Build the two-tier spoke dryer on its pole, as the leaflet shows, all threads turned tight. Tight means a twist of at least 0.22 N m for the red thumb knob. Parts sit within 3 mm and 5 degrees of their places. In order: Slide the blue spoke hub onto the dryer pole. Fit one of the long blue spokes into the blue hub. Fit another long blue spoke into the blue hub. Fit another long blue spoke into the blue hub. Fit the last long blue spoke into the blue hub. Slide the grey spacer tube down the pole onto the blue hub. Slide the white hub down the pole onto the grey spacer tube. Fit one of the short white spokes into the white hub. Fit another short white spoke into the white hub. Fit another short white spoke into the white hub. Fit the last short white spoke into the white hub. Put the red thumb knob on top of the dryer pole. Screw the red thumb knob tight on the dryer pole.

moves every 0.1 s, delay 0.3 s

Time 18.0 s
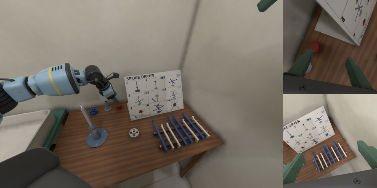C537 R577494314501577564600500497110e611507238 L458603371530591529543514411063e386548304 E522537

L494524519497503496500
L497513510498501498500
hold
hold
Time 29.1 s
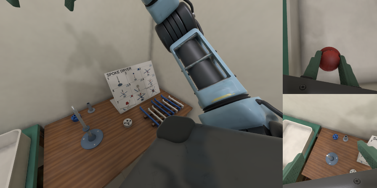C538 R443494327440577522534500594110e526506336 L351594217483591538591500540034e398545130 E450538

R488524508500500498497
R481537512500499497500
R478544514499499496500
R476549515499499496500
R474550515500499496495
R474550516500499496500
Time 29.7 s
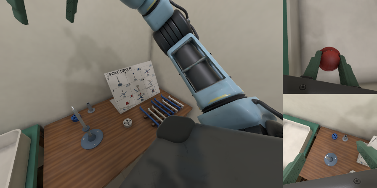C538 R437506331442579521533499594107e523514338 L351594217483591538591501540034e398545130 E450538

R475550516499499496500
R476550516499500496500
R476550515500500497495
R478552514500500498500
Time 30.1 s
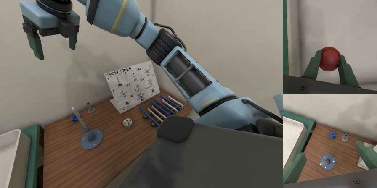C538 R426528338447583520532498595102e518524340 L351594217483591538591501540034e398545130 E450538

R480553513499500498497
R481554512499500498500
R482554512499500499496
R483554511499500501500
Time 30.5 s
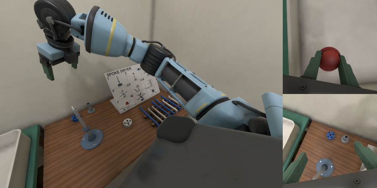C538 R416550345451585519532497595094e512535340 L351594217483591538591501540034e398545130 E450538

R483554509499500503497
R483555506501499507500
R482554503502497511497
R481553501503496514500
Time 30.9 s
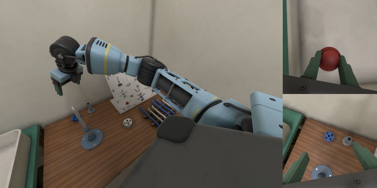C538 R409571349452586518532498595090e509544339 L351594217483591538591501540034e398545130 E450538

R481552500504495516500e509535499
R482551499504495517500
R483548499504496516496
R485541499503497514500
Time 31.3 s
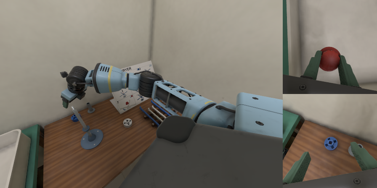C538 R401595351440578518529500596084e510559339 L351594217483591538592500540034e398545130 E450538

R489530499503498511500
R494515500502499506500
R498504500
hold
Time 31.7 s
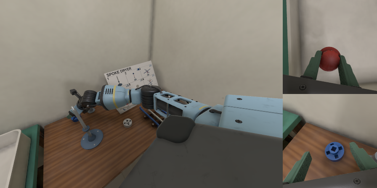C538 R394616351423562518523500597080e512574336 L351594217483591538591501540034e398545130 E450538

hold
R500500500
R500501500
R499504503
R499506505
R499508505
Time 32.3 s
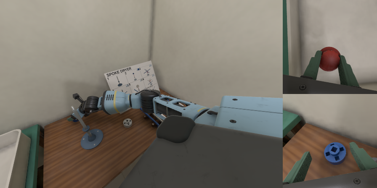C538 R392621351420557518522500598080e512577334 L351594217483591538591500540034e398545130 E450538

R498510504
R494514503
R489518502499499500500
R488517502
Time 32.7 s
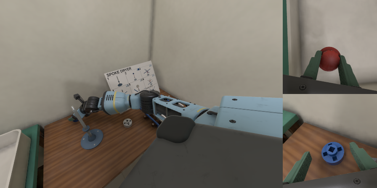C538 R392623353420557518522500598080e511578333 L351594217483591538591501540034e398545130 E450538

R490512503
R493509502
R495506501
R498504501
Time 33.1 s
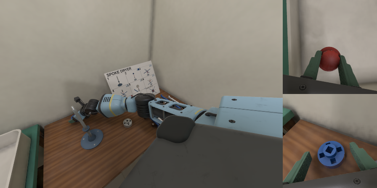C538 R388630354420558517521501598080e504579327 L351594217483591538591501540034e398545130 E450538

hold
hold
R500499500500501500463
hold
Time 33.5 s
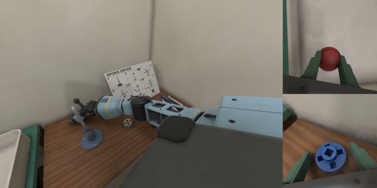C538 R386633354420558517521501598080e501580325 L351594217483591538592500540034e398545130 E450538

hold
hold
hold
hold
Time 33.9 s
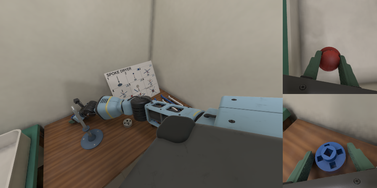C538 R386633354420558518522501598057e501580325 L351594217483591538591500540034e398545130 E450538

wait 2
R500492500
R501482499
R503468498
R506458496e515481520
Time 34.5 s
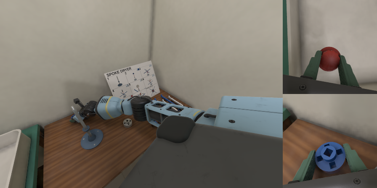C538 R386633354420558518522501598055e501580325 L351594217483591538591500540034e398545130 E450538

R509448495499500500500
R510443493498500500500
R511441493498500500500
R511441493498500500500
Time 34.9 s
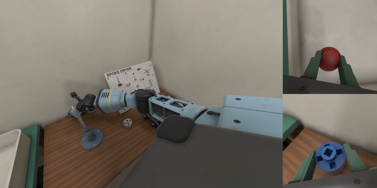C538 R388614353420557518522501597055e508572334 L350594217483591538592500540034e398545130 E450538

R511441491498501499500e510472512
R512443488e508471510
R514450480500501500500e509476508
R517457471
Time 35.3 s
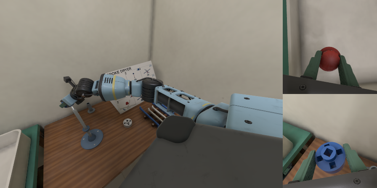C538 R393591350420558516523504597055e513564339 L350594217483591538592500540034e398545130 E450538

R520467461501501500500
R523475455502501500500
R524483450502501501500
R525490448502500500500e501494501
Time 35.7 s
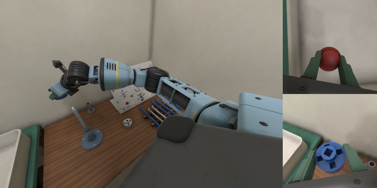C538 R401569337420558518525503597055e518553343 L351594217483591538591500540034e398545130 E450538

R525496447e497494499
R524499448e493496497
R520500457
R515501468
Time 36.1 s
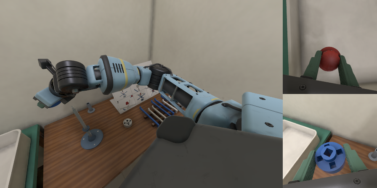C538 R410563318420557520525501597055e519550344 L351594217483591538592500540034e398545130 E450538

R508501482
hold
hold
hold
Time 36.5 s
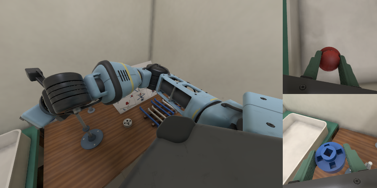C538 R419563301420557520525501597055e515550342 L350594217483591538591500540034e398545130 E450538

R507501514
R513502529
R516502536
R515502534e533500511
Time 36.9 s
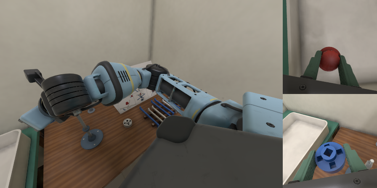C538 R420564303421557520525501597055e518550343 L351594217483591538591500540034e398545130 E450538

R512502526
R508502517
R504505508
R501509503
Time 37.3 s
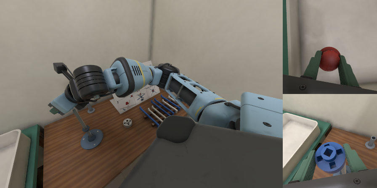C538 R425564316420557520525501597055e528551347 L351594217483591538592500540034e398545130 E450538

R500511500
R500512500
R500513500
R500513500
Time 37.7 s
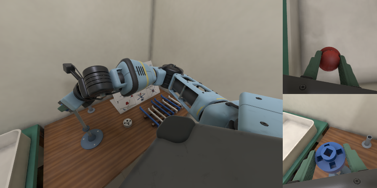C538 R427568319420557520525501597055e534553348 L351594217483591538591500540034e398545130 E450538

R500513500
R500515500
R500521500e502509499
R500528500e502513498
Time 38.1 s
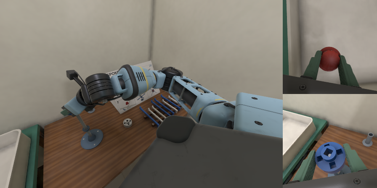C538 R427574319421557520525501597055e534556348 L351594217483591538591501540034e398545130 E450538

R500532500e503515498
R500533500
R500533500
R499532500
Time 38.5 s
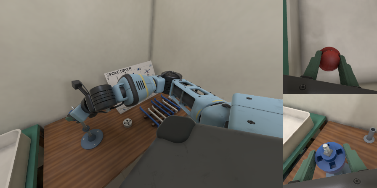C538 R427585319421557520525501597055e536562348 L351594217483591538591500540034e398545130 E450538

R499532500
R500531500e502514496
R500522500
R500511500
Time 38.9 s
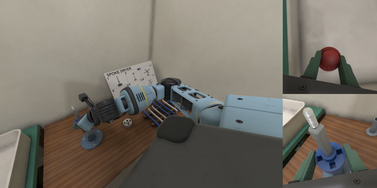C538 R427597319421557520525500597055e537568347 L351594217483591538591501540034e398545130 E450538

R499505500
R499504500
hold
R500501500
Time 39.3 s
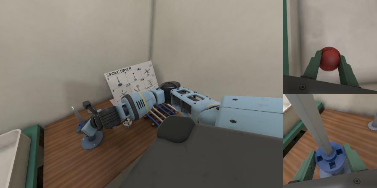C538 R427606319421557520525500597055e537573345 L351594217483591538591501540034e398545130 E450538

hold
hold
R499501500500500500521
hold
hold
